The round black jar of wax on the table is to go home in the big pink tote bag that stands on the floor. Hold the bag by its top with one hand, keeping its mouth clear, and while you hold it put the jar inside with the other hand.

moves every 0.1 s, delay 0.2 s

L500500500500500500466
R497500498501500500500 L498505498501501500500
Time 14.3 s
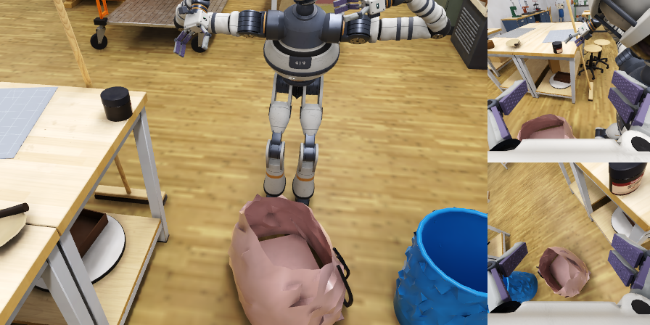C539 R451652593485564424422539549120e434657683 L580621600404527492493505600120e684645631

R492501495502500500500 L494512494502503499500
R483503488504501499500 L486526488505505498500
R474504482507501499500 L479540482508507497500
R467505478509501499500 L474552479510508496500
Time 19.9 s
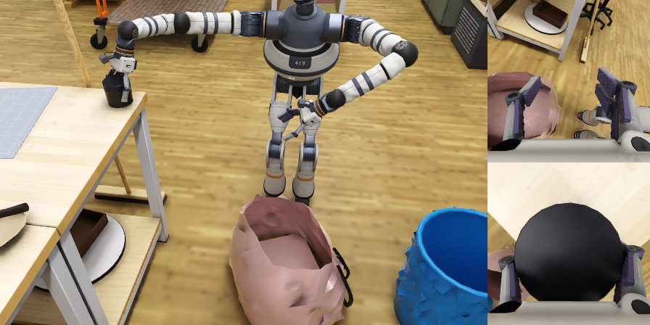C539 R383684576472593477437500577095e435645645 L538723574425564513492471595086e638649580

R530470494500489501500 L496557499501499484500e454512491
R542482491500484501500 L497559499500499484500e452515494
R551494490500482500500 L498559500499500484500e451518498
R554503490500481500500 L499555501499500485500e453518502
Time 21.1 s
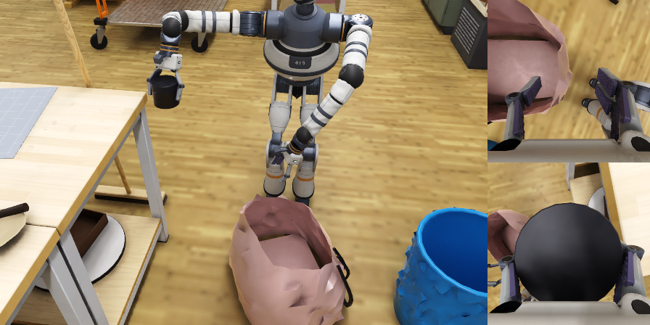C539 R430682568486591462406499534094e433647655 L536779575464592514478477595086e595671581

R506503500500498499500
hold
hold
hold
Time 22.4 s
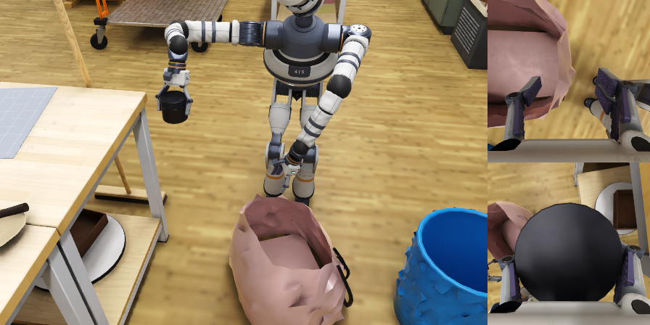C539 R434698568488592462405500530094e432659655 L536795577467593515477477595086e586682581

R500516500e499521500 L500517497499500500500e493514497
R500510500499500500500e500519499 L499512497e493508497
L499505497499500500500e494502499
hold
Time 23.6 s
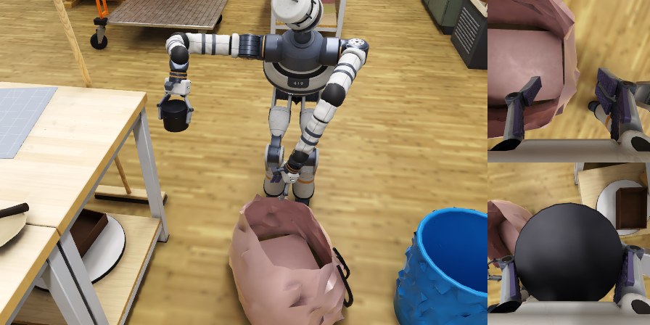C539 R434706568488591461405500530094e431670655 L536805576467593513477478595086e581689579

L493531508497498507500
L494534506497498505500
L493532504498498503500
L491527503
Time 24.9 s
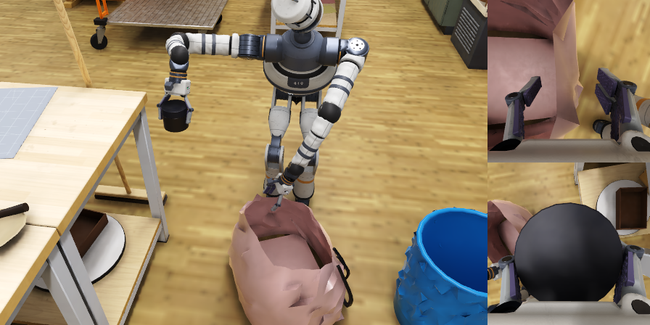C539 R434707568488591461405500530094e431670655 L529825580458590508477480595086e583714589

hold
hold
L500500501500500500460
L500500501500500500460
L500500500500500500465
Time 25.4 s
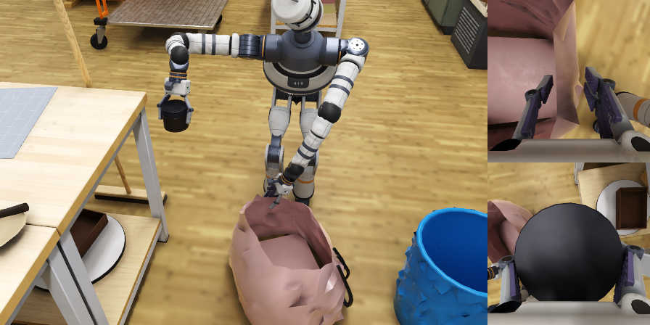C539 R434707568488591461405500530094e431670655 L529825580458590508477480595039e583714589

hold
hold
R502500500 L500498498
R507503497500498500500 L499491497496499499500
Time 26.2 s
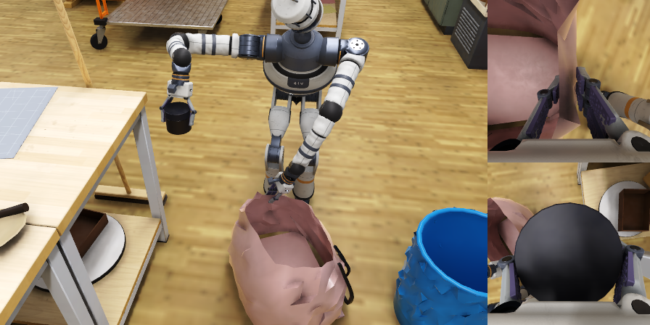C539 R438709566490591461403500526094e431670654 L529821580457589513476475594023e583712587

R543523483500487500500e504500477 L506451500496517500500
R540521485500488500500e505499477 L508459501495522500500
R536518487499490499500e505497481 L509465500494523501500
R533517489499490500500 L509469501493523502500
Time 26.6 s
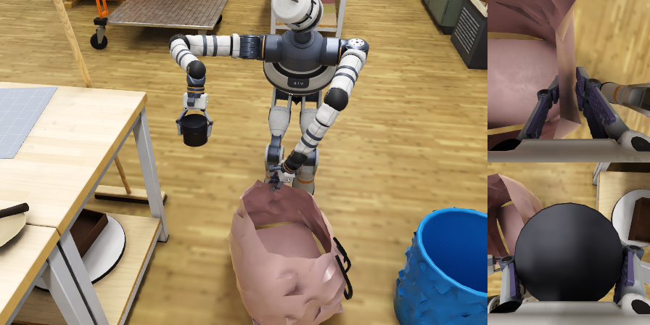C539 R454718559495592461401499510094e433668645 L531802580460589520490474596023e584693579

R530515489499491500500 L509470501493522502500
R529516490499491500500 L509471501494523502500
R528515490499491500500 L509472500495522502500
R525513492499492500500 L508476500495519503500
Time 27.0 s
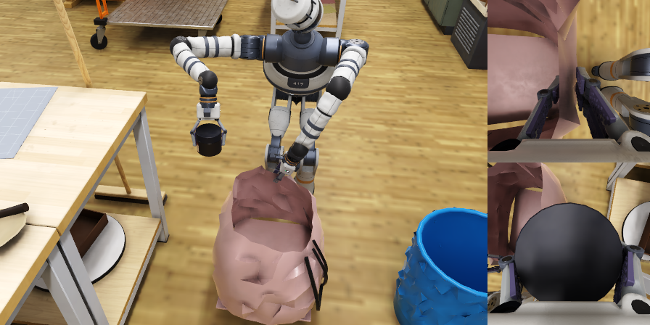C539 R467726554500592461400498498094e435667637 L535790581468590529521477595023e584681577

R521511494499494499500 L507481500495514503500
R515508496499496499500 L505486500495509503500
R510504498499497500500 L503490499496506503500
R505501499499498500500 L501494499496503503500
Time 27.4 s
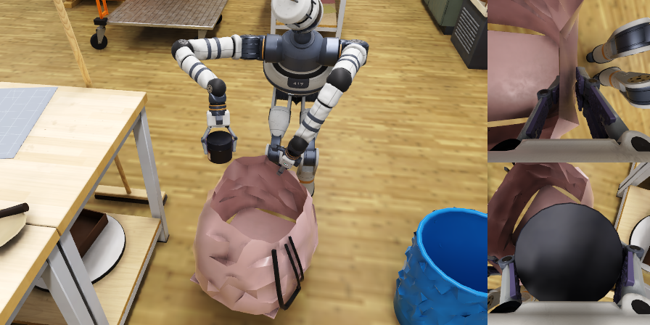C539 R477731551504592460401499488094e438668630 L538781581476591535545478587022e584673577

hold
L500499498
L500499498494500504500
hold
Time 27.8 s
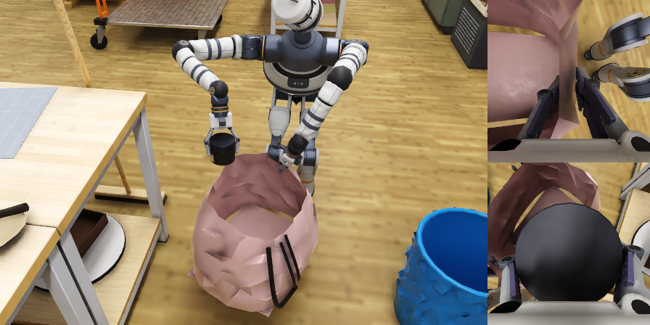C539 R478732550505591459401499485094e438668629 L539780581478590536548478585023e584671577

L499498499494500504500
L499499499494500504500
hold
hold
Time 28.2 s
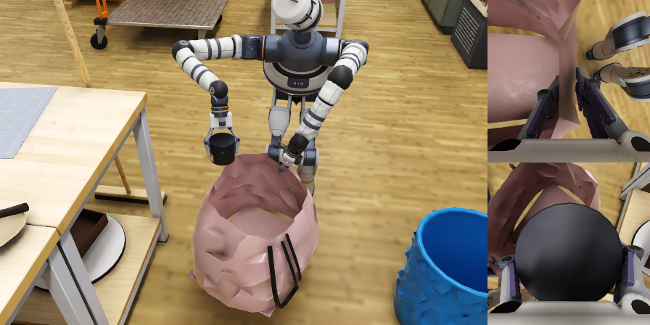C539 R478732550505591459401499486094e438668629 L539780581476591534548481585023e585670577

hold
hold
L499499498495500504500
hold
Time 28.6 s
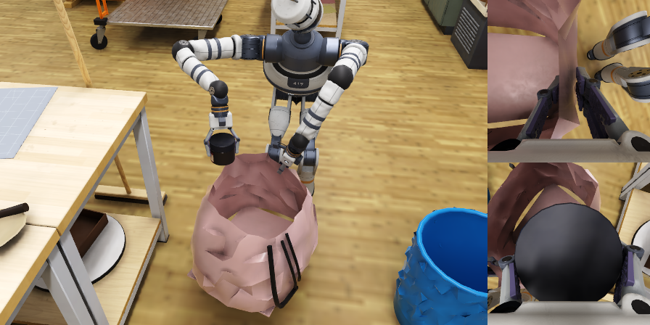C539 R478732550505591459401499486094e438668629 L539780581476591534549481585023e585670577

L499499498
hold
hold
R503502500500499500500 L501495497495502502500
R507505500500498500500e501500499 L503491496495506502500e502497499
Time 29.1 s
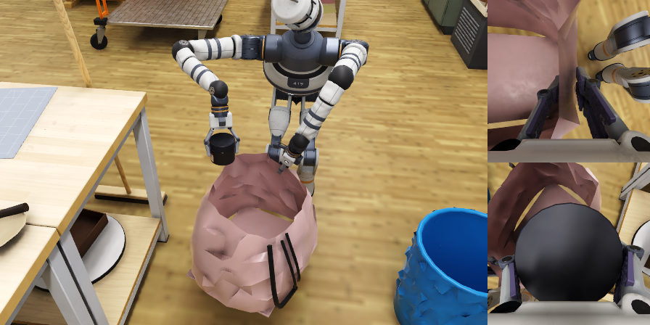C539 R478732550505591459401499486094e438668629 L539780581475591533549482585023e585670577

R512511499501497500500e505503489 L506485495495511502500
R517516498501495501500 L508479494496515502500
R521520497500494501500 L511475491496518502500
R524523498500493500500 L513473490496520501500
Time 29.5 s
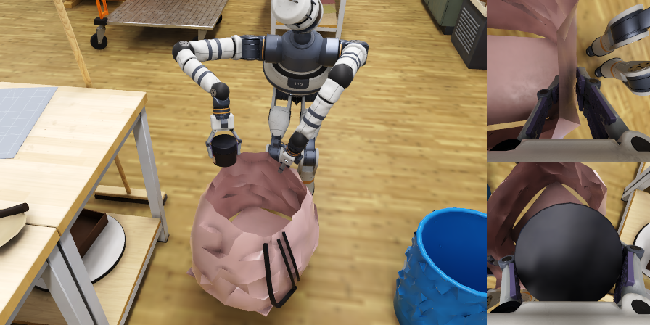C539 R481735550506591460401499483094e439669627 L540777580480592534555482582024e585668577

R526524499500493500500 L515471489496520501500
R526526500500492500500 L515469488497520502500
R527528501500491499500 L515467486498520502500
R528529501500491499500 L514466485498519503500
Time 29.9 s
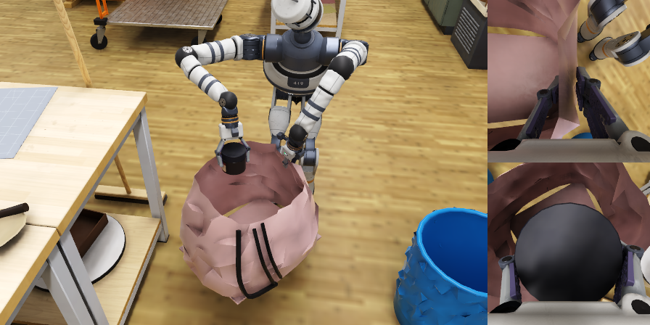C539 R490744549508592461403498474094e443671620 L545767577494593536574480564023e584660579

R529530502500491500500 L514466484498519503500
R530530503500490500500 L513467484499519503500
R530530504500489499500 L512468485499519502500
R529529504499489499500 L510470486499519502500
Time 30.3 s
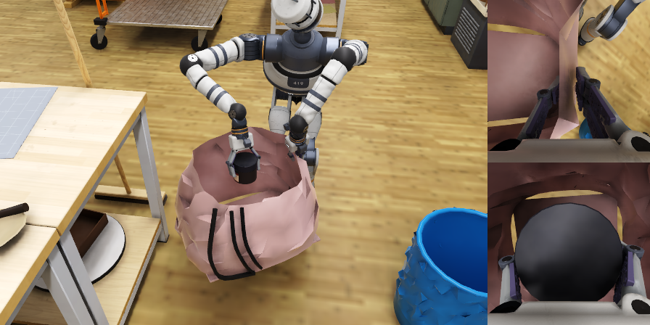C539 R501756549513592463407499463094e448676612 L552754572507593536589478540023e586653580

R528527505499489499500 L509472486498520502500e504497500
R527526506499489499500 L508474487499519501500e502498499
R527526507499489498500 L508476489499518500500e498498499
R527524506499489498500 L507476489499517499500e498497498
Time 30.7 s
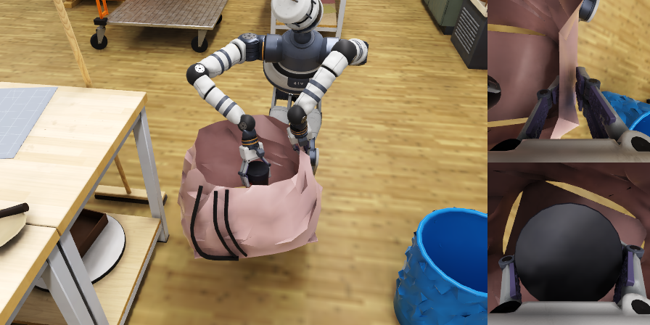C539 R513768550519592465414499449094e454683606 L556742566521593532596474513023e586648582

R532530508499486498500e523518491 L505481491499516500500e501500495
R537534510498483498500e526521491 L504485493500512500500e501501494
R539534512497481498500e527522491 Le502503495
R536534514497481498500e526523492 L500499500500499506500
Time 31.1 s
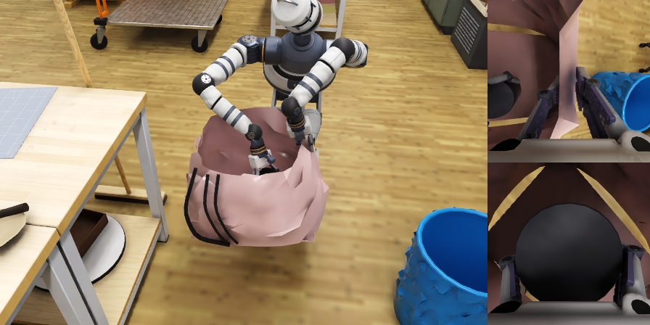C539 R524779553527591469423501436094e461691602 L559734561536590523593466488023e584647584

R531528511496483498500 L499499501500498506500
R525522508497486499500
R517516507498489500500 L499499501504500504500
R511510504498493500500 L500499500
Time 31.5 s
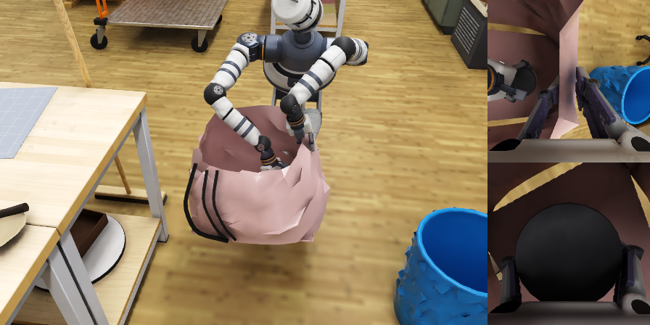C539 R539793557537589473442500419094e471700598 L560732561537591521593465486023e585646584

R506504502499496500500
L499498500501500505500
L499498500502500505500
L499498500503500505500
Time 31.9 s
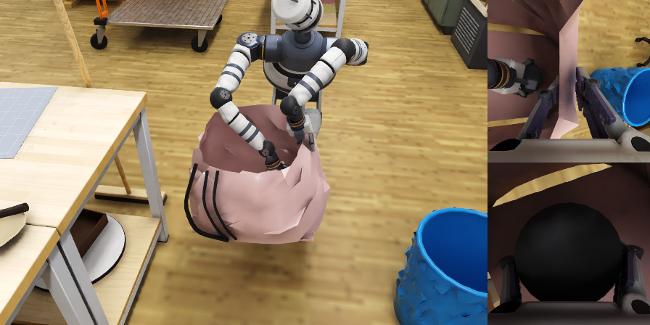C539 R544798559540588476451498413094e476703597 L560732561537590523593465484022e585647583

hold
hold
R500501500
R500503500 L499498500502500505500
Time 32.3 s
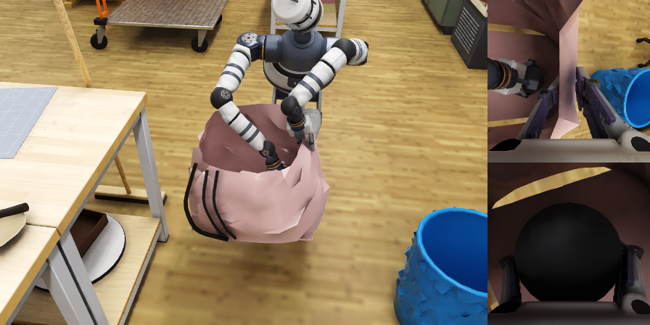C539 R544798559540589476452498412094e476702597 L560732561537590525593466484022e585648583

R500505500
R500505500
R500505500
R501505500
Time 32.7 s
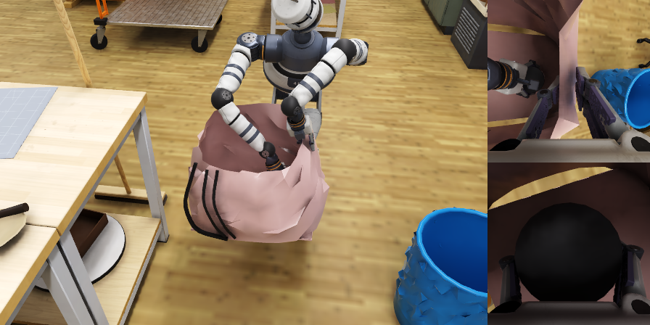C539 R544799559540589476452498412094e477703597 L560732561536590525593467484023e585648583

R501505499
R500505499
R500505500
R500505500
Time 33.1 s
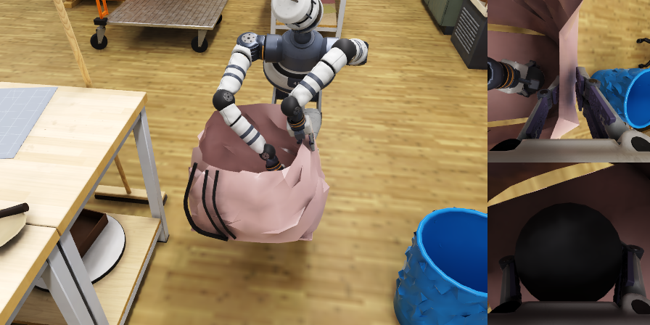C539 R545802559540589476452498412094e479705597 L560732561536590525593467484022e585648583

R500506500
R500505500
R500499500
R499497500
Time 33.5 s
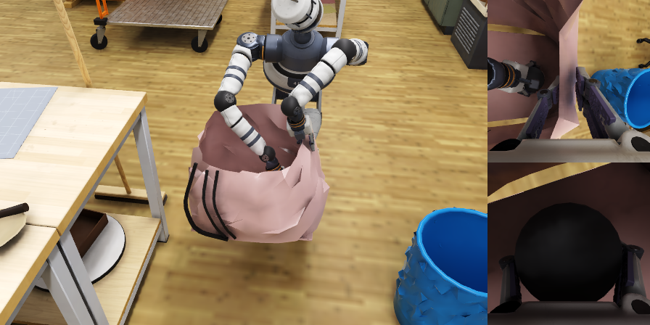C539 R545804559540588476452498412094e480706597 L560733561537590525593467484023e585648583

hold
hold
L500498500
hold
R501500500500500500525
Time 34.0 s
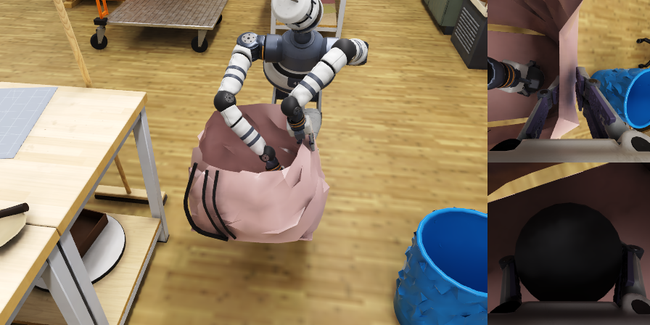C539 R545804559540589476452498412094e480706597 L560732561536590525593467484023e585648583

hold
R500500500
hold
hold
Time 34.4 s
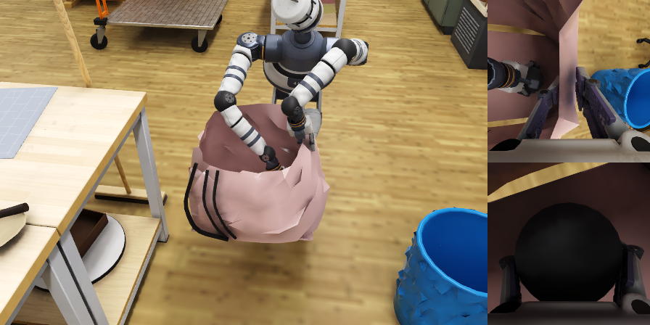C539 R545804559540589476452498412094e480706597 L560732561537590525593467484023e585648583

hold
hold
hold
hold
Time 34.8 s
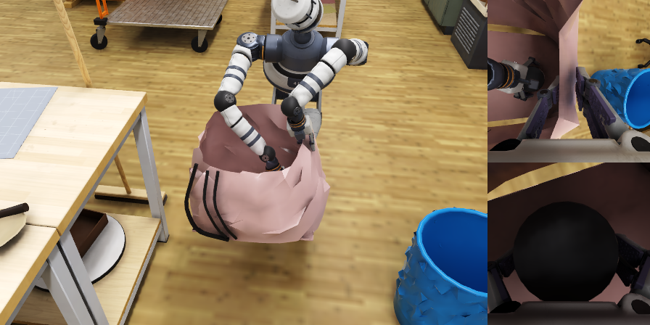C539 R545804558540589476452498412120e480706597 L560732561537589525593466484023e585648583

R498496502
R496490505500499500500 L499498500
R491481508 L498499500501499505500
R486474511501499500500
R476467508501501499500 L499496500501501505500
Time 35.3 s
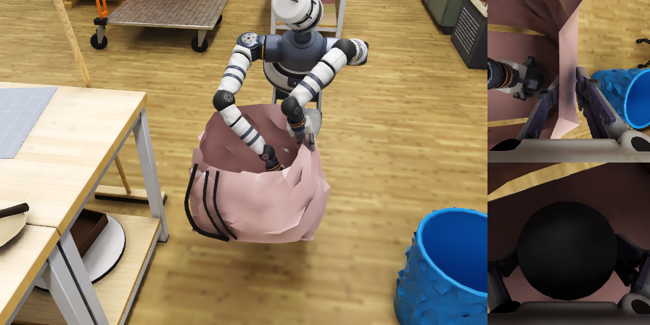C539 R544802559540588476452498412120e478705597 L560732561537589525593466484023e585648583

R467462503501504499500 L500494499
R459461495500508499500 L499501502502498506500
R457464490500511500500 L497514505502491506500
R464473488500510500500 L496528508502484506500
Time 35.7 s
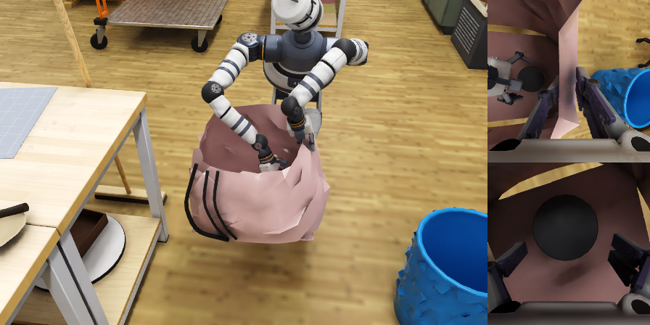C539 R535789562540588475450498413120e466696600 L560732561537590525593466483023e585647583

R474481489499507501500 L494536510501480507500
R482487490499504502500 L494539512500478507500
R486490492499503502500 L493538513499477506500
R487490491499503502500 L493537513499477506500
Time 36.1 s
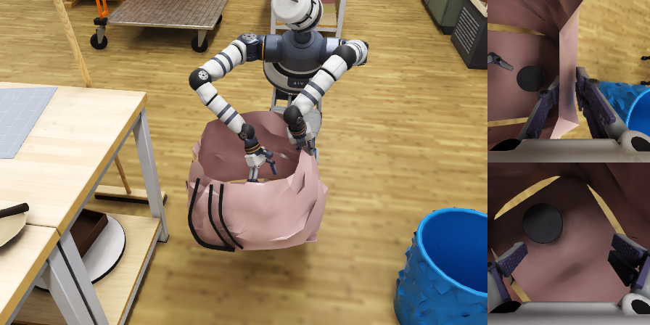C539 R521778558536588469440497420120e455686606 L559743564530589534595468501023e586654580

R487490491499503503500e498495502 L492537512499477505500e504519494
R487490490498502503500e499497501 L491537510498478505500e503519495
R486490491498502503500e498499502 L490536509497478505500e504518495
R485489490498503503500e497492502 L489534508496478505500e506516495
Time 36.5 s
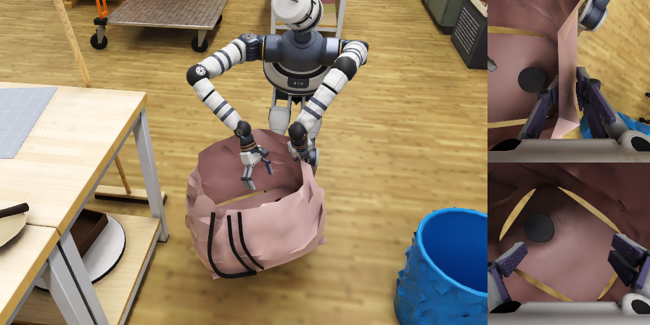C539 R515774554532588466436494423120e454683607 L556759570516589543589469532024e587663577

R486490491498503503500e498492501 L489533508496477505500e507516495
R488491492498502503500e498492501 L489532507496477504500e506516496
R490491492e497494502 L489530506496477504500e506516496
R491492493499502502500 L488529505496478504500e507514497
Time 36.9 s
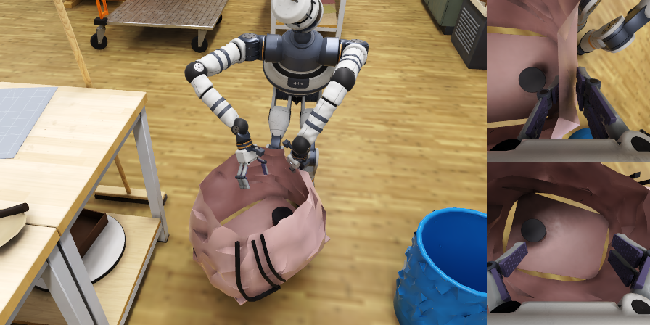C539 R510770550528589463434489425120e452680608 L552774574500588547574468559024e587673576

R491493494499502502500 L488528505496478504500e505514498
R492494495499502502500 L488528504496478503500e504516499
R493494495499501501500 L488528503496477502500e504517500
R494494495499501501500 L487529503495478502500e503518501
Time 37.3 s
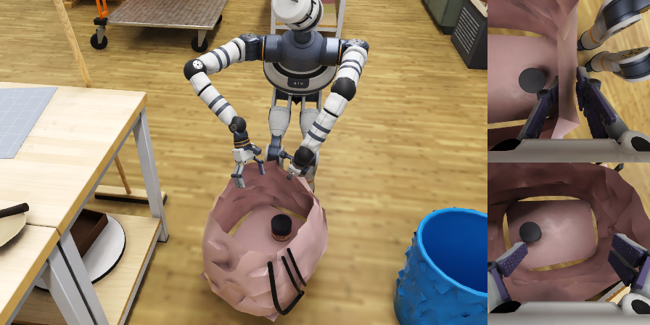C539 R506767547524589461433486427120e451678609 L548787577484588545551468580024e589682575

R494494496498501501500 L486529502494478503500e501518502
R494495496499501501500 L485529501493478503500e499518503
R494495496499501501500 L486528500493479502500e498518504
R494495496499501501500 L488525500493481500500e496515505
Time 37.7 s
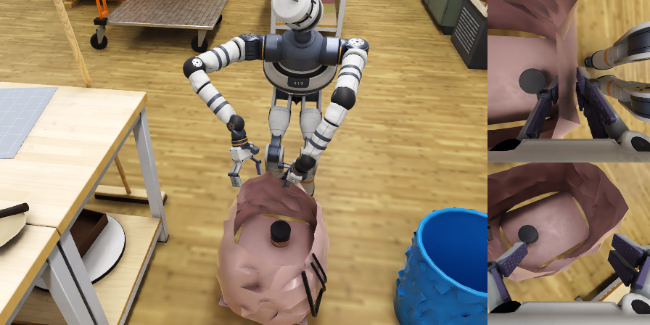C539 R503764545522588459432484429120e451677610 L543800580468587538523468592024e590692576

R496496497499501501500 L490520500493484500500e496512505
R497497498 L493513500493489500500e496507503
R498498499 L496508499493494499500e496502502
L498503499e496499500
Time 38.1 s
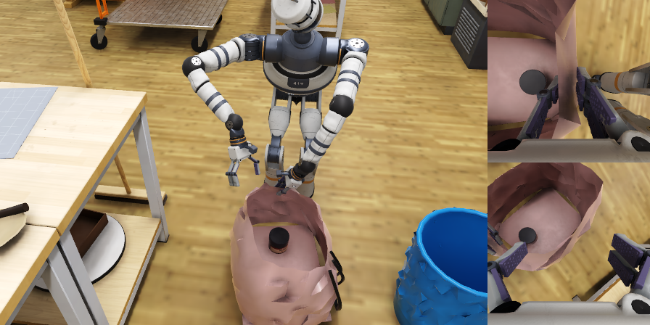C539 R501762544521588458431482430120e450676610 L538811580457587526496469595025e591701579

L499500498494500499500e498497499
Le500496498
L500498498493500499500e501496497
L499498499491500497500e499497497
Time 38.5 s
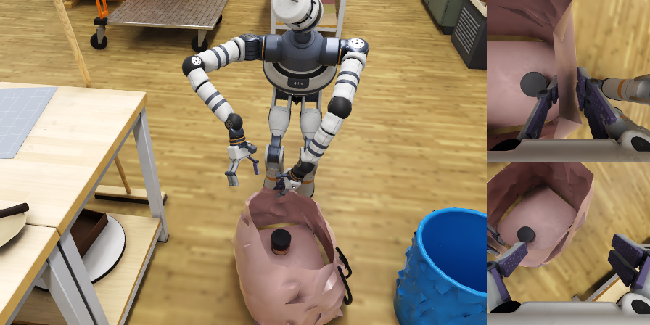C539 R500762543520588458431482430120e450676610 L537814581457587522490471595025e589703580

L499498498491500497500e500497498
hold
hold
L500498499494499500500
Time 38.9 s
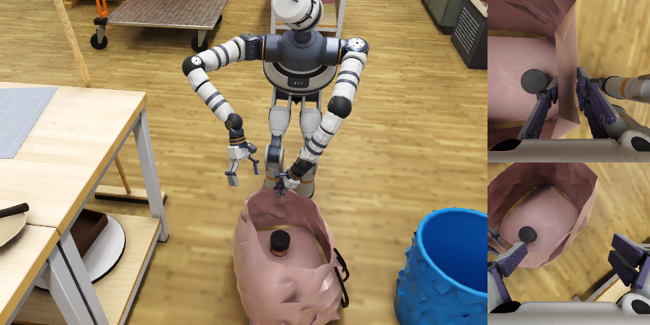C539 R500762543520588458431482430120e450675610 L537814581460590519489475596026e589702580

hold
L500498498493500499500
hold
L500498499494501499500
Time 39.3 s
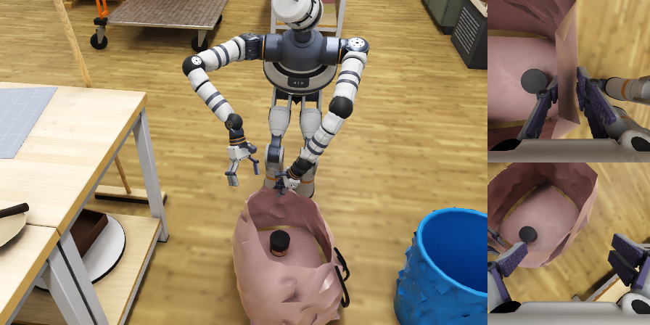C539 R500762543520588458431482430120e450675610 L537814581459589518488475596026e590703580

hold
hold
L499501498
L499505497493499500500
